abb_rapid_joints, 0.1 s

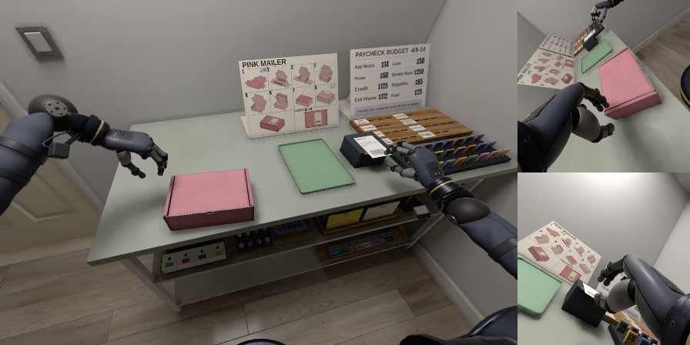R joints -32 59 23 101 32 14 30, 524 -505 911, 85 7 -53, 52 5 85, 22, tips 15 28 124, 24 66 125, 6 65 125, -10 40 66, -21 39 59. L joints 67 40 -51 77 100 -84 -52, 588 189 931, 1 -7 -100, -12 99 -7, 31, tips 15 -24 124, 24 -70 125, 6 -70 125, -10 -40 66, -21 -39 59. Torso joints 615. Base. Head -12 45. Camera 130 -16 1330, 70 -14 -70, -20 -98 0
T_ROB_R: MoveAbsJ [-32.1,59.4,23.3,101.3,32.0,13.5,29.9], vmax, fine, tool0;
T_ROB_R: g_MoveTo 22.0;
T_ROB_R: Set_thumb [15.2,28.4,124.0];
T_ROB_R: Set_index [23.5,65.5,125.0];
T_ROB_R: Set_middle [6.4,65.3,125.0];
T_ROB_R: Set_ring [-9.7,40.1,65.8];
T_ROB_R: Set_little [-21.5,39.3,59.4];
T_ROB_L: MoveAbsJ [67.4,40.5,-50.8,77.5,100.1,-83.5,-52.3], vmax, fine, tool0;
T_ROB_L: g_MoveTo 31.3;
T_ROB_L: Set_thumb [15.1,-23.6,124.3];
T_ROB_L: Set_index [23.5,-69.6,125.2];
T_ROB_L: Set_middle [6.3,-70.2,124.9];
T_ROB_L: Set_ring [-9.9,-40.3,66.0];
T_ROB_L: Set_little [-20.9,-39.0,59.2];
Set_torso [615.0];
Set_base [0.0,0.0,0.0];
Set_head [-11.5,44.6];

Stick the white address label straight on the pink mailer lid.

T_ROB_R: MoveAbsJ [-24.9,57.5,17.1,94.2,31.2,17.3,28.6], vmax, fine, tool0;
T_ROB_R: g_MoveTo 21.7;
T_ROB_R: Set_thumb [15.3,28.3,124.0];
T_ROB_R: Set_index [23.5,65.6,125.0];
T_ROB_R: Set_middle [6.4,64.7,125.1];
T_ROB_R: Set_ring [-9.8,39.6,66.0];
T_ROB_R: Set_little [-21.1,38.9,60.2];
T_ROB_L: MoveAbsJ [67.4,40.4,-50.8,77.4,100.1,-83.5,-52.3], vmax, fine, tool0;
T_ROB_L: Set_thumb [15.3,-23.9,123.9];
T_ROB_L: Set_ring [-10.0,-40.4,66.2];
T_ROB_L: Set_little [-20.5,-39.0,59.1];
